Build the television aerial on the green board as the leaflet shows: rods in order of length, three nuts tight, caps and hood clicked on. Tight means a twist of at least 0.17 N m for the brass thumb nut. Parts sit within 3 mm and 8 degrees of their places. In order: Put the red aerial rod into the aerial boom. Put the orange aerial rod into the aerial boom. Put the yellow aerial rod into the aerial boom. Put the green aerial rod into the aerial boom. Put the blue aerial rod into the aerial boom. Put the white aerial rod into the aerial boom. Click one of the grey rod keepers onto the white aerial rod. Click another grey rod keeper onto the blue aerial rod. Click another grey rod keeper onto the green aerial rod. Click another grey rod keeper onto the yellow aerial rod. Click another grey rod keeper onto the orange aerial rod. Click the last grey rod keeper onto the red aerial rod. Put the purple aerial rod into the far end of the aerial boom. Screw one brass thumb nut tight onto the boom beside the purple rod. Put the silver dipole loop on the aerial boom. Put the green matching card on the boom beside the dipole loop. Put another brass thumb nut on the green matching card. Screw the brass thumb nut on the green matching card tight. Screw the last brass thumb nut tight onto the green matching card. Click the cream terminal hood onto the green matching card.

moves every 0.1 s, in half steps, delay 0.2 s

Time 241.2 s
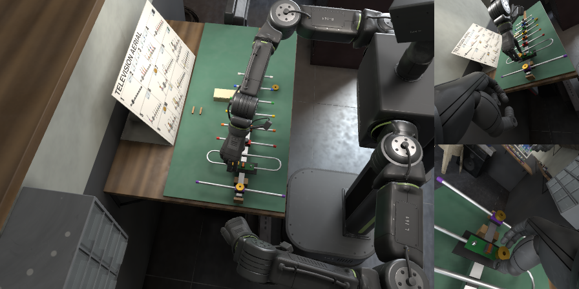C561 R506762382500600500466500406027t513519605i520559605m506559605r492534554l481534548e544696469 L508733314500600500537500407003t515472591i515449592m505463562r491466556l482467550e586701280

R501500502r500499501l501500501
hold
hold
Rl500499500
R498498500
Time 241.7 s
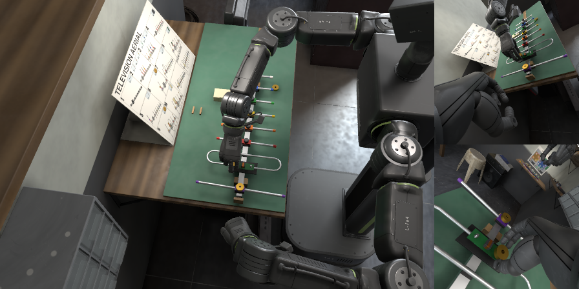C561 R506762382500600500484500401027t512519605i520559605m506559605r491534556l482534549e543703469 L508733314500600500537500407003t515472591i515449592m505463562r491466556l482467550e586701280

R479498493l500499500
R468498486l500500501e496510464
R510500482e498492481
R563500486
R573498511
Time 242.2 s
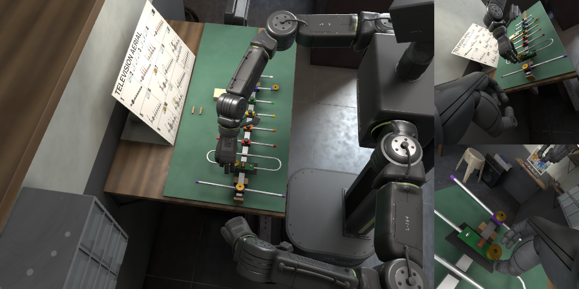C561 R502762380501600500484500401028t512519605i520559605m506559605r491533556l482533550e543704466 L508733314500600500537500407003t515472591i515449592m505463562r491466556l482467550e586701280

R547498536t509505500
R480496542t506506500
R427498530t501502500
R427502497e494530457
R462502468m498496499e494510447
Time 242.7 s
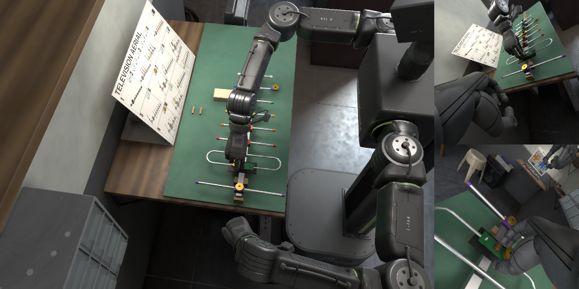C561 R509761384500600500484500401028t514520605i520559605m507562606r491533556l482533550e544700472 L508733314500600500537500407003t515472591i515449592m505463562r491466556l482467550e586701280

R528500461m499499500 Le498498500
R578496473
R578496508
R549500536t509503500
R478498542t507506500
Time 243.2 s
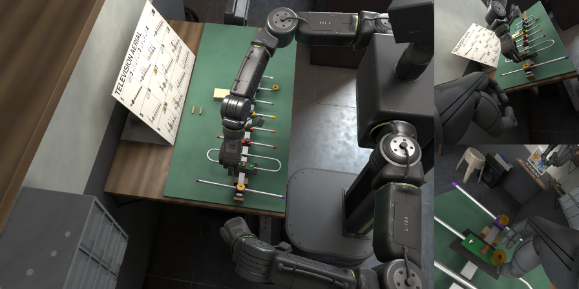C561 R508762380500600500484500401033t504514604i520559605m505559606r491533556l482533550e543701466 L507733314500600500537500407003t515472591i515449592m505463562r491466556l482467550e586701280

R427500530t502501500
R427502495t499500500m500499499
R462502468m500496498
R528498461
R578498473e501466504
